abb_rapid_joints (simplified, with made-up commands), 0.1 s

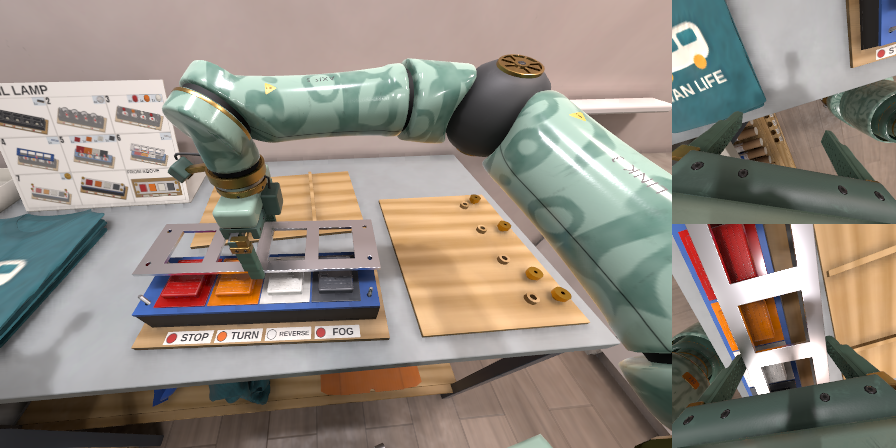R joints 121 5 -93 89 -111 108 -29, 501 40 893, 0 0 -100, 98 -21 0, 107. L joints 92 86 -51 115 157 -145 46, 425 445 940, 0 0 -100, -66 -75 0, 110. Torso joints 158. Base. Head -14 46. Camera 233 -20 1189, 68 -17 -72, -25 -97 0
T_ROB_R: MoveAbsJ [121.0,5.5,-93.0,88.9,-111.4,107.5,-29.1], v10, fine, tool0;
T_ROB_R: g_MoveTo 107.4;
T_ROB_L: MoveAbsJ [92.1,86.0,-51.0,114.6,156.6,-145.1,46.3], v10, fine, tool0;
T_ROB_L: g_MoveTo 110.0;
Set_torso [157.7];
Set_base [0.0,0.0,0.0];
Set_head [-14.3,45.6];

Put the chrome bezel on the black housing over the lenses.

T_ROB_R: MoveAbsJ [120.9,5.5,-92.6,90.8,-111.5,107.5,-27.1], v80, fine, tool0;
T_ROB_R: g_MoveTo 98.5;
Set_base [-0.1,-0.1,0.0];
